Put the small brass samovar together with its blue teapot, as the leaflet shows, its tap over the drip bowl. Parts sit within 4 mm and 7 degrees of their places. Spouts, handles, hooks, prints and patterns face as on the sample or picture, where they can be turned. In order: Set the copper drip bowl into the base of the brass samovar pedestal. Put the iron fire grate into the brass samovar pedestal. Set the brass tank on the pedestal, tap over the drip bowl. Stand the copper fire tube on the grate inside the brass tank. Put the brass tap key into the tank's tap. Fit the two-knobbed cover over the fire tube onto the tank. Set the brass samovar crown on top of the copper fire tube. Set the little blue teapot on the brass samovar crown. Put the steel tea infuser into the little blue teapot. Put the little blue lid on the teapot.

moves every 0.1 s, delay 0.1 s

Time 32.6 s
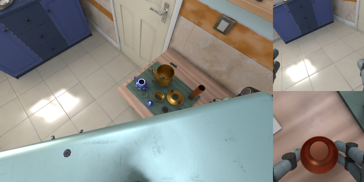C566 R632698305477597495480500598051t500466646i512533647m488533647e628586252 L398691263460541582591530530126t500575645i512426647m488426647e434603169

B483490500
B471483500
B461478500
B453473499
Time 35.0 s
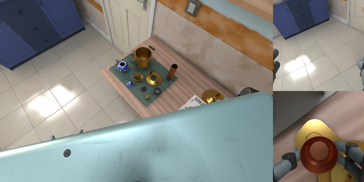C566 R631699303477597495480500598051t500466646i512533647m488533647e628587252 L398691263460542581591530530126t500575645i512426647m488426647e434603169

R494514495
R497513498
R499511500
R499509500
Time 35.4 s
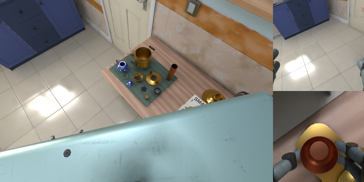C566 R629704301478597496479500598051t500466646i512533647m488533647e624592250 L398691263460541582591530530126t500575645i512426647m488426647e434603169

R499508500
hold
hold
hold
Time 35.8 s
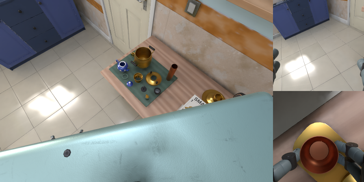C566 R629708301478597495479500598051t500466646i512533647m488533647e621596250 L398691263460541582591530530126t500575645i512426647m488426647e434603169

hold
hold
R499499501
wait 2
Rt500506499i500496499m500496499
Rt500501500i500500501m500500501
Rt500499500i500502500m500502500
Rt500497500i500503500m500503500
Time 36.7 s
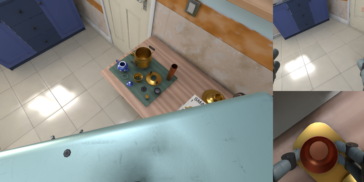C566 R629708301478597495479500598052t500465646i512533647m488533647e621596251 L398691263460541582591530530126t500575645i512426647m488426647e434603169

R499500500t500497500i500504500m500504500
Rt500493500i500508500m500508500
Rt500492500i500508500m500509500
Ri500506499m500506499
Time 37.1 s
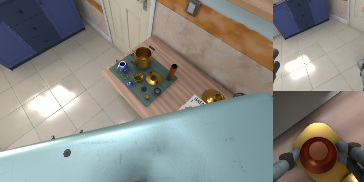C566 R628709302478597496479500598063t500459646i512539647m488539647e621596251 L398691263460541582591530530126t500575645i512426647m488426647e434603169

Rt500497499
hold
R500494500
R500485500
R496477503500500501500t500509500i500491500m500491500
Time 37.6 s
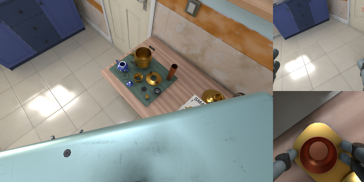C566 R628708301478597496479500598072t500455645i512544646m488543647e622596250 L398691263460541582591530530126t500575645i512426647m488426647e434603169

R490473509500501503500t500513500i500488500m500488500
R481476518501502505500t500513500i500488500m500488500
R470483529501502505500t500512500i500488500m500488500
R464490536501502505500t500511500i500488500m500488500
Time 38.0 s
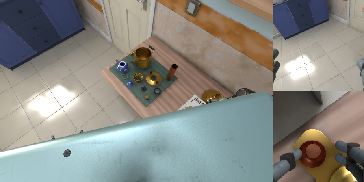C566 R626699305475597496480499598055t500464645i512535646m488535647e628586252 L398691263460541582591530530126t500575645i512426647m488426647e434603169

R462493538502502504500t500511500i500488500m500488500
R461493537502501504500t500502500i500498500m500498500
R461492535502501504500t500505499i500496499m500496499
R460492533503502504500t500501500i500499500m500499500
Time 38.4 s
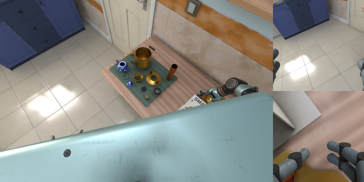C566 R610694320469595499483495598029t500477645i512522647m488522647e622595256 L398691263460541582591530530126t500575645i512426647m488426647e434603169

R459491531503502504500t500504499i500496499m500496499
R456491529503501504500t500501501i500498501m500498501
R455491525503501504500t500501500i500499500m500499500
R452493521504501504500t500505499i500496499m500496499
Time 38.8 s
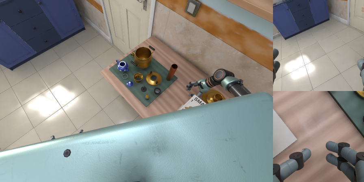C566 R590691336462592504486490598024t500479645i512520646m488520646e614605261 L398691263460542581591530530126t500575645i512426647m488426647e434603169

R450494516504501504500t500501500i500499500m500499500
R448496512504501504500t500503499i500497499m500497499
R447497508504501503500t500499500i500500501m500500501
R448499506504501503500t500499501i500501501m500501501
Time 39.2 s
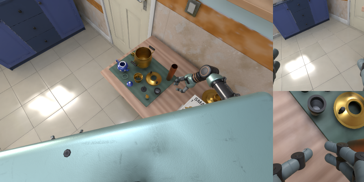C566 R568688343457590510488484598019t500482644i512518646m488518646e602614262 L398691263460542581591530530126t500575645i512426647m488426647e434603169

R447500505504501504500
R448501503504501504500t500499501m500501500
R448502503505501504500
R447503503505502504500
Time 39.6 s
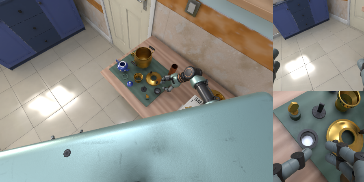C566 R545688346452587515491478597021t500481645i512519647m488518647e587622260 L399691263460542581591530530126t500575645i512426647m488426647e434603169

R450503502505502503500
R457503501504502502500
R467502500503502502500
R481501499502501502500
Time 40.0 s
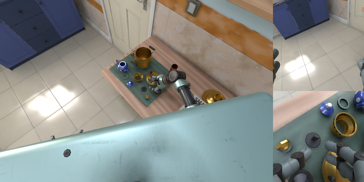C566 R523690347449583523494470595021t500480645i512519647m488519647e570627257 L399691263460542581591530530126t500575645i512426647m488426647e434603169

R493501499
hold
hold
R500499500
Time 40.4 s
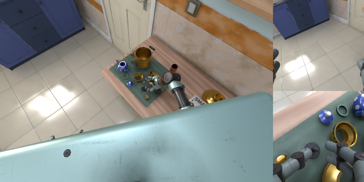C566 R518690347448582525496469595021t500480645i512519647m488519647e565628256 L399691263460542582591530530126t500575645i512426647m488426647e434603169

R496504501501499500500
R491511504501498499500
R490517505
R494521504500499500500
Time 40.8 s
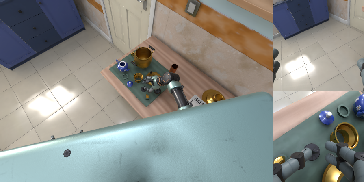C566 R517692347448582525495468595021t500480645i512519647m488519647e563628258 L399691263460542582591530530126t500575645i512426647m488426647e434603169

R498521501
R501516500
R501510500
R501504499
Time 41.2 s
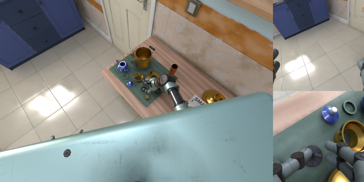C566 R514701349448582524493468595021t500480645i512519647m488519647e561628261 L399691263460542582591530530126t500575645i512426647m488426647e434603169

hold
R500500499
Rt500505500i500494500m500495500
hold
Rt500505500i500494500m500495500
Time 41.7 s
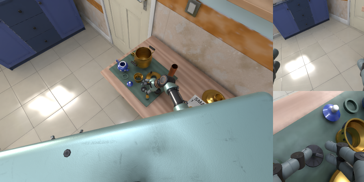C566 R514703349448582524493468595020t500481645i512518647m488518647e561628262 L399691263460542582591530530126t500575645i512426647m488426647e434603169

Rt500505500i500494500m500495500
Rt500505500i500494500m500495500
Rt500501500i500494500m500499500
Rt500499499i500494499
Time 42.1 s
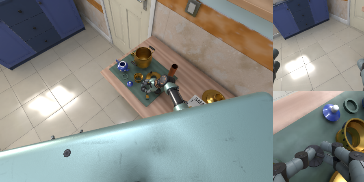C566 R514703349448582524493468595008t500487646i512510647m488513647e560628262 L399691263460542582591530530126t500575645i512426647m488426647e434603169

Rt500504498i500498498m500496498
Rt500508497i500497498m500493497
Rt500511497i500496498m500491497
Rt500509497
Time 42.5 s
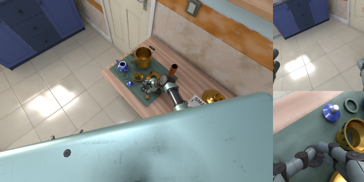C566 R514703349448582524493468595005t500488645i512505645m488513647e560628262 L399691263460542582591530530126t500575645i512426647m488426647e434603169

hold
Ri500499499m500490496
hold
hold
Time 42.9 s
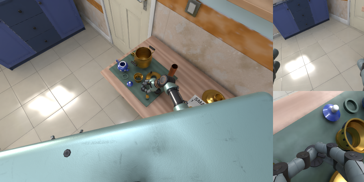C566 R514703349448582524493468595001t500489645i512502644m488514647e560628262 L399691263460542582591530530126t500575645i512426647m488426647e434603169

hold
hold
R501499499
hold
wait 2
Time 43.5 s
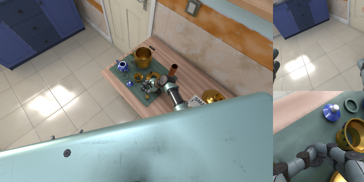C566 R514703349448582524493468595001t500489645i512502644m488514647e561628262 L399691263460542582591530530126t500575645i512426647m488426647e434603169

R501492500500501500500
R502485500500503500500
R505479500501507500500
R510477501501512500500
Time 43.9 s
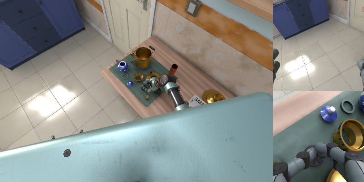C566 R515699349449582526497468595001t500489645i512502644m488514647e561628260 L399691263460542582591530530126t500575645i512426647m488426647e434603169

R521476502500516500500
R531475503500518500500
R539476505500518500500
R543478506500518500500
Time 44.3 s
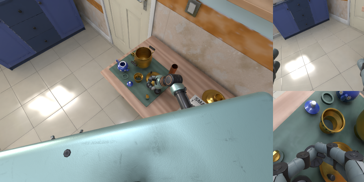C566 R526688350457582538520468593001t500489645i512502644m488514647e567628253 L399691263460542582591530530126t500575645i512426647m488426647e435603169

R547481505500518500500
R549484504501519500500
R550487503501519500500
R548489502500518500500
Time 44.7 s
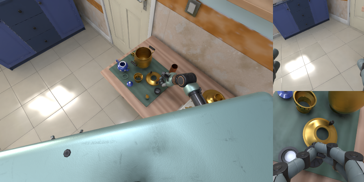C566 R544681353467582547542467585001t500489645i512502644m488514647e584624249 L399691263460542582591530530126t500575645i512426647m488426647e434603169

R548491500500518499500
R548493498500519499500
R547496496500519500500
R548498495500518500500
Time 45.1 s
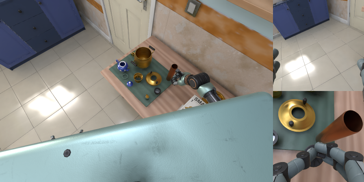C566 R569677353484582555566467568001t500489645i512502644m488514647e601615247 L398691263460541582591530530126t500575645i512426647m488426647e434603169

R547500493500518500500
R546501491500518500500
R546502489500518499500
R546503488500518499500
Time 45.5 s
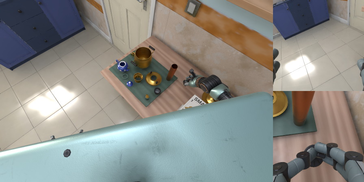C566 R587677350497582557580468551001t500489645i512502644m488514647e615604247 L398691263460541582591530530126t500575645i512426647m488426647e434603169

R546504487500518500500
R545504486500518500500
R548504483500519499500t500506498m500489496
R546504482500518499500
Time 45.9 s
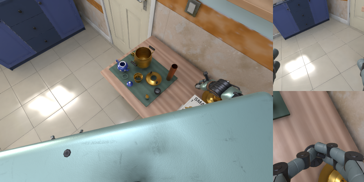C566 R608679345513582556590467528001t500489645i512502644m488514647e624592247 L398691263460541582591530530126t500575645i512426647m488426647e434603169

R548504481500518500500
R546503481500518500500
R545502480500518499500
R543501480500517499500
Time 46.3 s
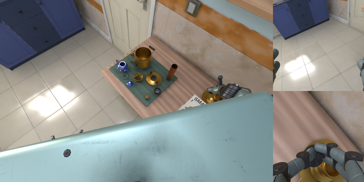C566 R632681336529582549594467499002t500489646i512502644m488513647e630582249 L398691263460541582591530530126t500575645i512426647m488426647e434603169

R533500484500514500500
R524500488500510500500
R512499493500505500500
hold
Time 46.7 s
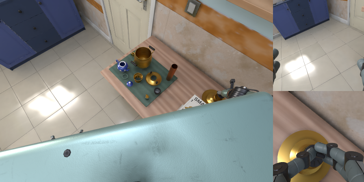C566 R645682330537582543593467483002t500489646i512502644m488513647e633575252 L398691263460541582591530530126t500575645i512426647m488426647e434603169

hold
hold
hold
hold
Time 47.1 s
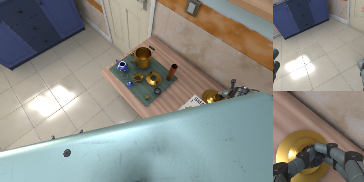C566 R646682329538582543593467482002t500489646i512502644m488513647e633574252 L398691263460541582591530530126t500575645i512426647m488426647e434603169

R498499500
hold
R498499500
hold
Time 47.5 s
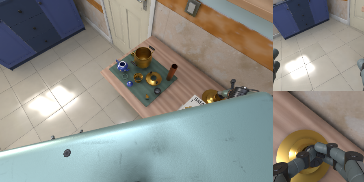C566 R646682329538582543593467482002t500489646i512502644m488513647e633575252 L398691263460541582591530530126t500575645i512426647m488426647e434603169

hold
R499502500500503500500
R499506499500506500500
R499508499500505500500
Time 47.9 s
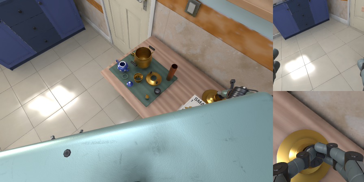C566 R646683329539582542592467480002t500489646i512502644m488513647e632576251 L398691263460541582591530530126t500575645i512426647m488426647e434603169

R499510500
R499510500500501500500
R499509500
R499508500
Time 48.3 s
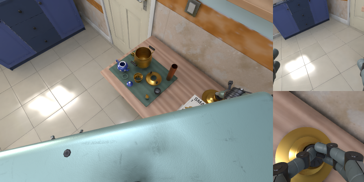C566 R646687329540582540591467475002t500489646i512502644m488513647e628585248 L398691263460541582591530530126t500575645i512426647m488426647e434603169

R500509499
R500509500
R499509500
R499508500
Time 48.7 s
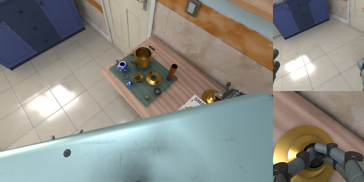C566 R646692329540582540591467475002t500489646i512502644m488513647e625591246 L398691263460541582591530530126t500575645i512426647m488426647e434603169

R499507499
R499504500
hold
hold
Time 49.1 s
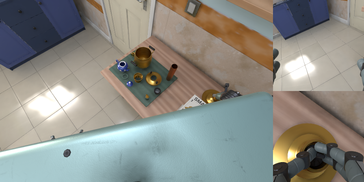C566 R646695329541582540591467475002t500489646i512502644m488513647e622595246 L398691263460541582591530530126t500575645i512426647m488426647e434603169

hold
Rt500503498m500495498
Rt500501500m500499500
Rt500498500i500502500m500502500
Rt500497500i500503500m500503500
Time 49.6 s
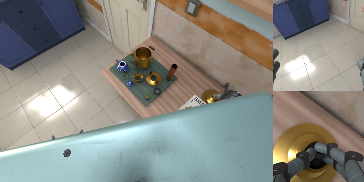C566 R646695329540582540591467475003t500488646i512502644m488514647e622595246 L398691263460541582591530530126t500575645i512426647m488426647e434603169

Rt500496500i500505501m500504500
Rt500493500i500511501m500506499
Ri500512502m500503499
Ri500510502
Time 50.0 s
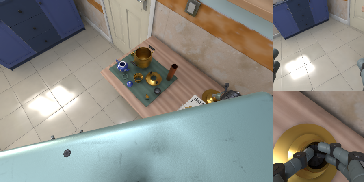C566 R646695329540582540591467475015t500482646i512509644m488519647e622595246 L398691263460541582591530530126t500575645i512426647m488426647e434603169

Ri500506502m500499500
Ri500504501
R500495500
R500488500
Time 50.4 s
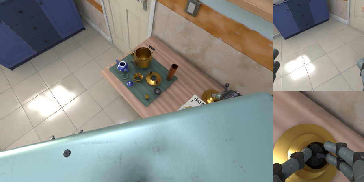C566 R646695329540582540591467475021t500480646i512517646m488519647e622595246 L398691263460541582591530530126t500575645i512426647m488426647e434603169

R498480502500501501500t500492500i500509500m500508500
R495473507501503502500t500484500i500517500m500516500
R489470514501505504500t500477500i500524500m500524500
R482470523500507505500t500474500i500527500m500527500
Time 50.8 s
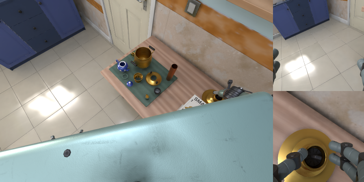C566 R644686331540583540591469472042t500470646i512529647m488528647e628586248 L398691263460541582591530530126t500575645i512426647m488426647e434603169

R479471527500507505500t500474500i500528500m500528500
R479472526501507506500t500472499i500526499m500527499
R483476521501506505500t500477500i500524499m500524499
R487480516501505503500
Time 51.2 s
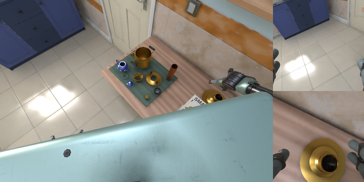C566 R636673342537586536590477462108t500437646i512561647m488562647e632578257 L398691263460542582591530530126t500575645i512426647m488426647e434603169

R492487509500503502500i500509500m500508500
R497494503500501501500t500495499
Rt500498499
hold
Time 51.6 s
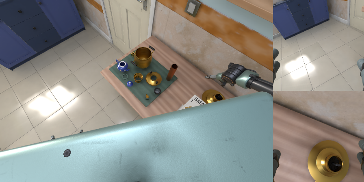C566 R633669345536586535589480459126t500425646i512575647m488574647e632576260 L398691263460541582591530530126t500575645i512426647m488426647e434603169

hold
B501502499
B504507497
B508514493
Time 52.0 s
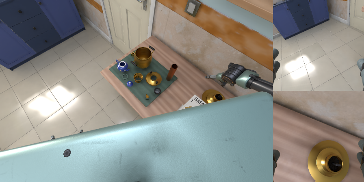C566 R633669345536586535589480459126t500425645i512574647m488574647e632576261 L398691263460541582591530530126t500575645i512426647m488426647e434603169

B513522489
B518530486
B522536483
B525541480
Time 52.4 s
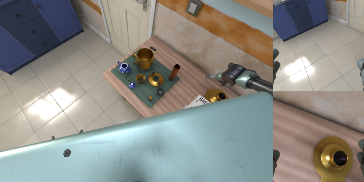C566 R632669345535586536589480459126t500425645i512574647m488574647e633576261 L397691263459541582591530530126t500575645i512426647m488426647e435603168

B527546478
B530551475
B532553474
B535557472
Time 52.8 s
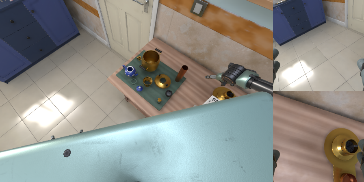C566 R633669345536586535589480459126t500425645i512574647m488574647e635576261 L398691263460541582591530530126t500575645i512426647m488426647e437603167

B536560471
B536559472
B536558472
B535556472
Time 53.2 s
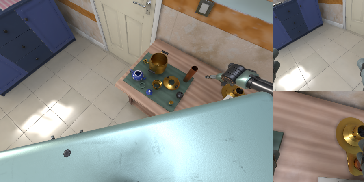C566 R633669345536586536589480459126t500425645i512574647m488574647e636576261 L399691263460542582591530530126t500575645i512426647m488426647e439603167

B534555472
B531552475
B529549477
B526544479
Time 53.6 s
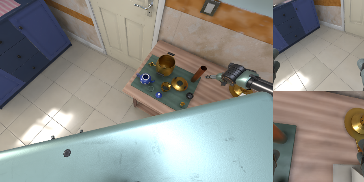C566 R633669345536586535589480459126t500425645i512574647m488574647e632576260 L398691263460542582591530530126t500575645i512426647m488426647e434603169

B523539481
B520533484
B516526487
B511518491
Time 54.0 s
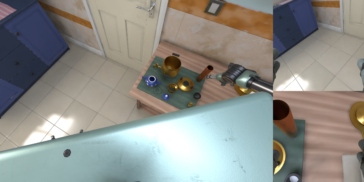C566 R634669345536586535589480459126t500425645i512574647m488574647e635576260 L399691263460542582591530530126t500575645i512426647m488426647e437603168

B506511495
hold
hold
hold
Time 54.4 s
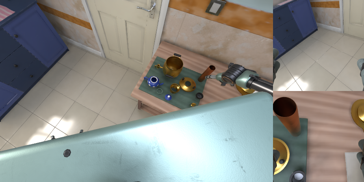C566 R634669345536586535589480459126t500425645i512574647m488574647e633576260 L399691263460542582591530530126t500575645i512426647m488426647e435603168

hold
hold
hold
hold
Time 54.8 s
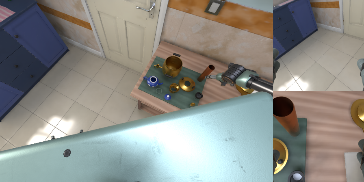C566 R633669345536586535589480459126t500425645i512574647m488574647e632576260 L398691263460541582591530530126t500575645i512426647m488426647e434603169

hold
hold
Rm500501500
Rt500495497i500505497m500506497
